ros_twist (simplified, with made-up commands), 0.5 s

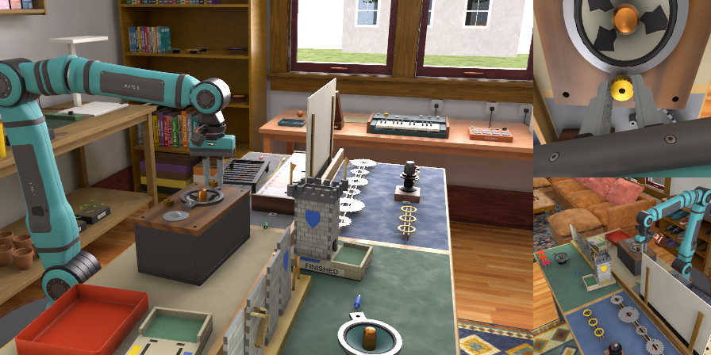R 502 -69 168, 0 0 -100, -100 7 0, 23. Base. Camera 697 -1325 604, -4 95 -32, 100 5 0

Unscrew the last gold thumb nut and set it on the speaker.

twist: {linear: {x: -0.001, y: 0.000, z: 0.001}, angular: {x: 0.00, y: 0.00, z: 1.69}}
gripper: {position: 0.012}
cmd_vel: {linear: {x: 0.000, y: 0.000}, angular: {z: 0.000}}
